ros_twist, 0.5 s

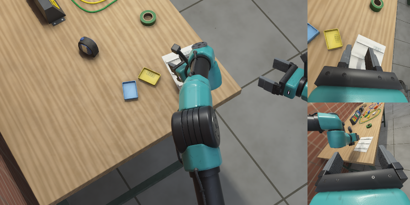R 535 -273 201, 88 44 -17, 39 -88 -26, 94. L 776 -81 74, 78 10 -62, 15 -99 3, 38. Camera 0 426 1617, 40 -21 -89, -50 -87 -2

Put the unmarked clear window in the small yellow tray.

right_twist: {linear: {x: 0.000, y: 0.000, z: 0.000}, angular: {x: 0.00, y: 0.00, z: 0.00}}
right_gripper: {position: 0.094}
left_twist: {linear: {x: -0.027, y: -0.051, z: -0.008}, angular: {x: 0.01, y: 0.08, z: 0.69}}
left_gripper: {position: 0.038}
